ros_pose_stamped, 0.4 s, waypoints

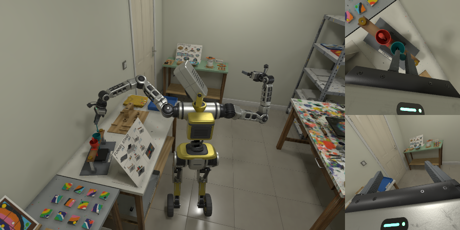R 360 -441 1326, 94 33 -9, 31 -94 -14, 110. L 6 732 1074, -19 37 -91, 89 46 0, 15. Base. Camera -1187 247 1929, 83 -4 -55, -3 -100 3
right_pose: {position: {x: 0.3604, y: -0.4413, z: 1.3260}, orientation: {x: -0.736, y: -0.074, z: -0.655, w: 0.157}}
right_gripper: {position: 0.1100}
left_pose: {position: {x: 0.0060, y: 0.7325, z: 1.0737}, orientation: {x: -0.506, y: -0.835, z: -0.113, w: 0.183}}
left_gripper: {position: 0.0150}
base: {forward: 0.0000, left: 0.0000, turn_left: 0.000}

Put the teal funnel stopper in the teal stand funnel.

right_pose: {position: {x: 0.3602, y: -0.4419, z: 1.3259}, orientation: {x: -0.736, y: -0.073, z: -0.654, w: 0.157}}
left_pose: {position: {x: -0.0158, y: 0.7411, z: 1.0637}, orientation: {x: -0.480, y: -0.851, z: -0.106, w: 0.186}}
left_gripper: {position: 0.0100}
base: {forward: 0.0000, left: 0.0000, turn_left: 0.001}
